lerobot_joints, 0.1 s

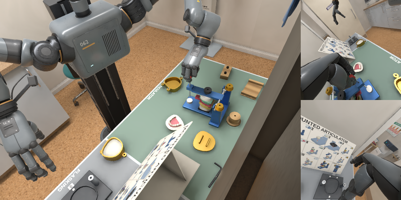R joints 45 131 -40 114 -67 53 -158, 469 -379 309, -1 0 -100, 98 -17 -1, 96, tips 17 -13 122, 29 106 123, 6 107 125, -18 107 121. L joints 102 102 -100 130 132 -46 -46, 455 206 181, 2 -6 -100, -25 97 -6, 7, tips 17 -34 123, 24 -57 124, 6 -59 124, -13 -42 57. Torso joints 662. Base. Camera 888 -260 766, -57 34 -75, 63 77 -14
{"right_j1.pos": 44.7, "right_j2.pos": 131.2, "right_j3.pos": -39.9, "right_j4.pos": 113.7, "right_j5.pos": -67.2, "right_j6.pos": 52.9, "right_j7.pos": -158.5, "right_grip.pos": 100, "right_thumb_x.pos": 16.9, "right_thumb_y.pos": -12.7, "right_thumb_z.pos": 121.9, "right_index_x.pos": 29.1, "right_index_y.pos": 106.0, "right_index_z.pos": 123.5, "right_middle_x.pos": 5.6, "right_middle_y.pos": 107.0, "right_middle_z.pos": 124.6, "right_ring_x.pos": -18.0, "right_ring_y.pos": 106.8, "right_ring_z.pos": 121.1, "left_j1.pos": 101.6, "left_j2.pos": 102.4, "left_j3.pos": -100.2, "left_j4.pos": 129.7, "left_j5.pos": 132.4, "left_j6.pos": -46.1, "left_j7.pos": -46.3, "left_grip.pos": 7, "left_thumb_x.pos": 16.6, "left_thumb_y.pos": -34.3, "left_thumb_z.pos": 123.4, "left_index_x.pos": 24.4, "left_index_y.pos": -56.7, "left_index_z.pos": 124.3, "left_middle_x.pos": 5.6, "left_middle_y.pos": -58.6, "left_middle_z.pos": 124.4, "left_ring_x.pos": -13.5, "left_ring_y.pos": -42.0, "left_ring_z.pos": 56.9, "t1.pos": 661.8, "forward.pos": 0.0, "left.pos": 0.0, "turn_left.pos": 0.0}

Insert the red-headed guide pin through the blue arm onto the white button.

{"right_j1.pos": 44.7, "right_j2.pos": 131.3, "right_j3.pos": -40.0, "right_j4.pos": 113.8, "right_j5.pos": -67.1, "right_j6.pos": 52.8, "right_j7.pos": -158.5, "right_grip.pos": 100, "right_thumb_x.pos": 16.8, "right_thumb_y.pos": -12.7, "right_thumb_z.pos": 121.9, "right_index_x.pos": 29.1, "right_index_y.pos": 105.9, "right_index_z.pos": 123.5, "right_middle_x.pos": 5.6, "right_middle_y.pos": 107.0, "right_middle_z.pos": 124.6, "right_ring_x.pos": -18.0, "right_ring_y.pos": 106.8, "right_ring_z.pos": 121.1, "left_j1.pos": 99.5, "left_j2.pos": 101.6, "left_j3.pos": -100.9, "left_j4.pos": 130.0, "left_j5.pos": 131.0, "left_j6.pos": -43.7, "left_j7.pos": -47.1, "left_grip.pos": 0, "left_thumb_x.pos": 17.7, "left_thumb_y.pos": -45.5, "left_thumb_z.pos": 120.0, "left_index_x.pos": 23.5, "left_index_y.pos": -50.9, "left_index_z.pos": 122.2, "left_middle_x.pos": 5.6, "left_middle_y.pos": -53.2, "left_middle_z.pos": 122.0, "left_ring_x.pos": -13.3, "left_ring_y.pos": -41.7, "left_ring_z.pos": 57.2, "t1.pos": 661.9, "forward.pos": 0.0, "left.pos": 0.0, "turn_left.pos": 0.0}
